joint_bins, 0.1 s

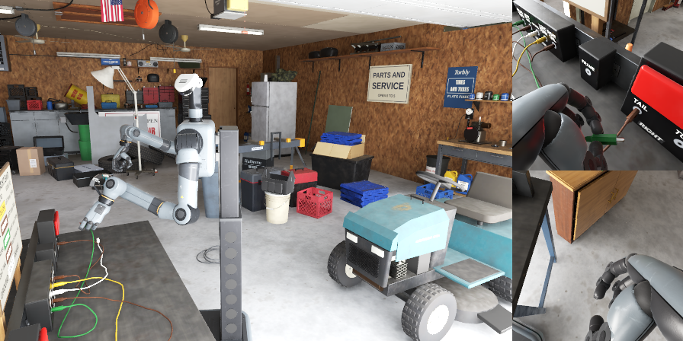R joints 16 57 -7 126 67 -100 49, 471 -256 1126, -41 21 -89, 91 -1 -42, 11, tips 17 27 107, 26 65 109, 6 44 75, -13 40 67. L joints -4 18 -24 117 -17 -88 124, 520 239 987, 53 -29 -80, -10 -95 28, 0, tips 16 -34 107, 25 -55 109, 6 -45 63, -14 -43 56. Torso joints 803. Base. Camera -84 1728 1597, -9 -97 -24, -100 9 1

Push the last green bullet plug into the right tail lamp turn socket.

128 128 128 128 128 128 128 28 128 128 128 128 128 128 128 128 128 128 128 128 134 120 126 120 121 121 141 0 128 130 129 128 127 129 128 128 128 128 128 128 128 128 128 128
